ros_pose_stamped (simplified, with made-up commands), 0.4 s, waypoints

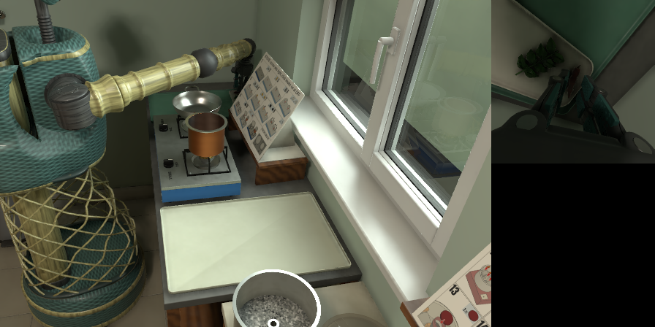R 935 253 53, -1 22 -98, -8 97 22, 25. Base. Camera -41 -1590 1006, 40 72 -57, 89 -46 5
pose: {position: {x: 0.9350, y: 0.2525, z: 0.0529}, orientation: {x: 0.038, y: -0.993, z: -0.110, w: 0.002}}
gripper: {position: 0.0246}
base: {forward: 0.0000, left: 0.0000, turn_left: 0.000}

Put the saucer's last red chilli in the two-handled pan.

pose: {position: {x: 0.9341, y: 0.2566, z: 0.0297}, orientation: {x: 0.038, y: -0.993, z: -0.110, w: 0.002}}
